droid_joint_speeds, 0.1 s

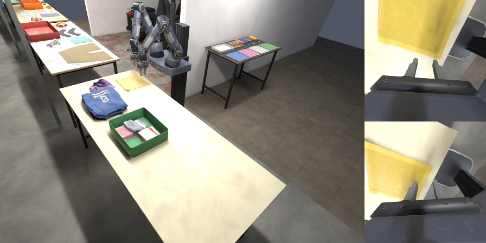R joints -34 34 -23 129 -3 19 81, 341 -107 119, 4 11 -99, -89 -44 -9, 40. L joints -16 36 1 120 -40 33 -25, 388 109 124, 6 0 -100, -97 -23 -6, 39. Torso joints 576. Base. Camera 1264 1683 1045, -52 -56 -64, -77 63 8

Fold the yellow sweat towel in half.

[-0.25, 0.11, -0.04, -0.12, -0.21, 0.22, -0.10, 0.61, -0.01, 0.25, -0.03, -0.55, 0.32, 0.36, 0.26, 0.62, 0.000, 0.000, 0.000, 0.00]
